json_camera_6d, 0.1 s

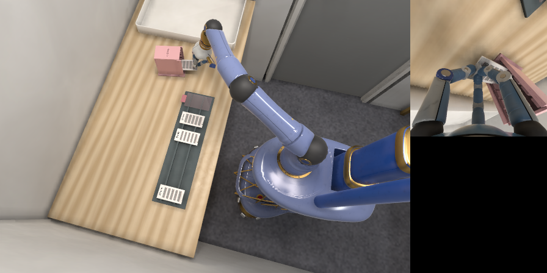R -45 -363 1221, -31 28 91, -95 -7 -30, 2, tips 0 -15 146, 5 2 146, -6 2 146. Base. Camera 1106, -1 -31 -95
{"arm": {"position": [-0.045, -0.363, 1.221], "rotation": [0.021, 0.957, -0.290, -0.951, -0.071, -0.301], "gripper": 0.002, "thumb": [0.000, -0.015, 0.146], "index": [0.005, 0.002, 0.146], "middle": [-0.006, 0.002, 0.146]}, "base": [0.000, 0.000, 0.000]}

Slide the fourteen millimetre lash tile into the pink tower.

{"arm": {"position": [-0.067, -0.365, 1.222], "rotation": [0.020, 0.957, -0.288, -0.949, -0.072, -0.307], "gripper": 0.002, "thumb": [0.000, -0.002, 0.139], "index": [-0.012, -0.007, 0.134], "middle": [0.011, -0.007, 0.134]}, "base": [0.000, 0.000, 0.000]}
